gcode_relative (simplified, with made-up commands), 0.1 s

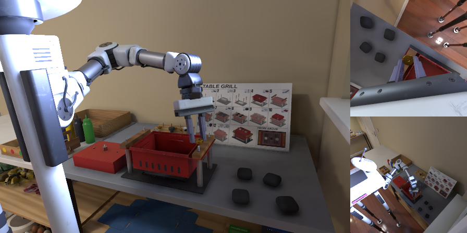R 466 -334 172, -17 -17 -97, -69 73 0, 26. Base. Camera -120 -548 423, 86 42 -28, 42 -91 -6

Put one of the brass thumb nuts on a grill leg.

G91 G1 X0.1 Y-0.1 Z-3.9 A0.0 B0.0 C0.0 S0.0
